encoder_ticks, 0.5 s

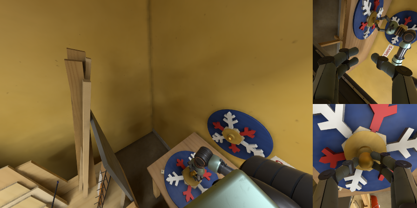R joints -36 38 119 31 -79 -164, 242 -358 921, 0 0 -100, -100 -2 0, 20, tips 0 -19 145, 12 19 146, -12 19 147. L joints -49 -1 141 -123 94 -69, 154 36 1089, -4 -85 -53, 34 -51 79, 25, tips 0 21 145, 12 -20 147, -12 -20 147. Torso joints 917. Base. Head -26 39. Camera 127 -39 1690, 70 -34 -63, -44 -90 0
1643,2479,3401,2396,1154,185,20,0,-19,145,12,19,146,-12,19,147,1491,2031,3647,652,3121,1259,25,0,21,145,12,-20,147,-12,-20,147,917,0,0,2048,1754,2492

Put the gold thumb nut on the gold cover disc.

1649,2464,3390,2388,1155,174,5,0,-6,141,12,9,143,-12,7,143,1491,2032,3647,653,3120,1259,25,0,21,146,12,-21,147,-12,-21,147,917,0,0,2048,1756,2492
